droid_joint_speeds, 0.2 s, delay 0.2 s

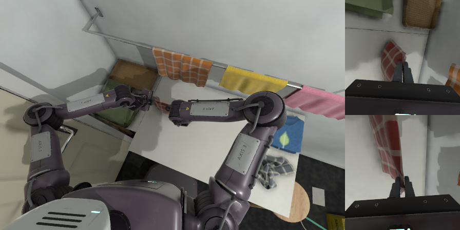R joints 105 30 -127 116 -65 -29 103, 488 -168 173, 47 -17 -87, 81 -30 50, 9. L joints 85 31 -103 97 -53 -27 40, 566 48 171, 47 -17 -87, 82 -29 50, 2. Torso joints 822. Base. Camera 192 -157 988, 32 10 -94, 4 -100 -9

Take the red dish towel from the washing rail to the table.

[-0.14, -0.18, -0.09, 0.06, -0.01, -0.11, 0.27, 0.96, -0.11, 0.11, -0.11, 0.19, 0.11, -0.17, 0.00, 1.00, -0.004, 0.000, 0.000, 0.00]
